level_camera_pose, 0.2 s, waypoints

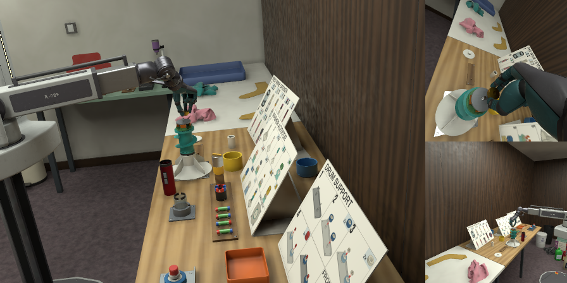R -166 533 1688, 0 100 0, 49 0 87, 22, tips 15 29 122, 24 66 123, 6 67 123, -8 28 65, -17 31 57. Base. Camera 1555, -4 37 93, 99 10 0
R459633672500600500549500587022t500500500i500500500m500500500r500500500l500500500 B500500500

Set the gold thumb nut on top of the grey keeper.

R456635671500600503549497587008t502512497i499493498m500495498l501500501 B500499500
